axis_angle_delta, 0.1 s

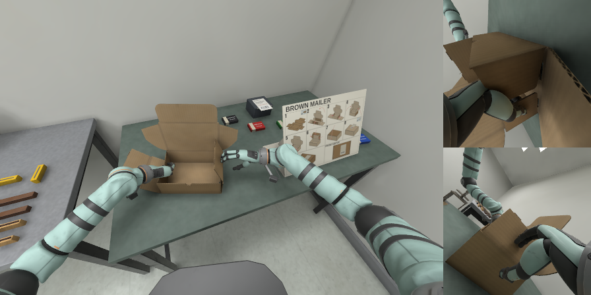R 487 -76 98, 13 69 -71, 14 70 70, 55, tips 12 5 104, 17 72 105, 4 74 105. L 541 175 42, 82 4 -58, 0 100 8, 0, tips 12 -32 104, 18 -41 105, 3 -41 104. Base. Head -5 42. Camera 129 -8 591, 67 -7 -74, -9 -100 1

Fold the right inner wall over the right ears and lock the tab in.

right position: 0.3 2.3 -0.3; rotation: -0.94 0.13 0.32 1.6; thumb: 0.0 0.0 0.0; index: 0.0 0.1 0.0; middle: 0.0 0.0 0.0
left position: 0.0 0.0 0.0; rotation: 0.14 -0.99 0.04 0.5; gripper: 0.0; thumb: 0.5 -3.4 -2.0; index: -0.3 2.2 -1.3; middle: 0.1 1.2 -0.7
base: 0.0 0.0 0.0
